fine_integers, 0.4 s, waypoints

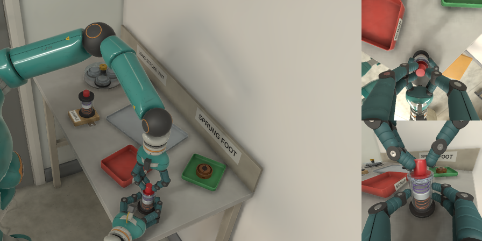R 516 -18 36, 54 83 -14, 84 -54 0, 39, tips 0 -29 145, 12 27 146, -12 27 146. L 520 -16 102, 0 1 -100, 84 -54 0, 13, tips 0 15 145, 12 -14 147, -12 -15 146. Base. Camera 380 -722 942, 21 74 -63, 98 -17 13
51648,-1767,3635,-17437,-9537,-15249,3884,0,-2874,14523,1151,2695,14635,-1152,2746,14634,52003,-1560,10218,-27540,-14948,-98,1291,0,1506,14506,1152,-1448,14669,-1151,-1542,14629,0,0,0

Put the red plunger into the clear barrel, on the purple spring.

51646,-1758,3641,-17434,-9538,-15250,2391,0,-1962,14299,1152,2030,14480,-1152,2087,14506,52011,-1561,9978,-27544,-14947,-94,1864,0,1879,14552,1152,-1780,14692,-1151,-1873,14644,-13,7,0
